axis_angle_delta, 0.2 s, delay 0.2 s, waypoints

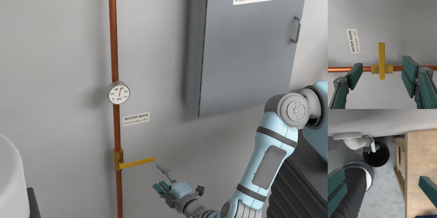R 521 -387 1127, 0 0 -100, 0 -100 0, 120. L 324 459 969, 96 28 -1, -1 1 -100, 70. Camera -871 831 2004, 81 -26 -52, -29 -96 2

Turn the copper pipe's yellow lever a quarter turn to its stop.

right position: 0.0 0.0 0.0
left position: -0.2 0.0 0.1; rotation: 0.61 -0.79 -0.01 0.6
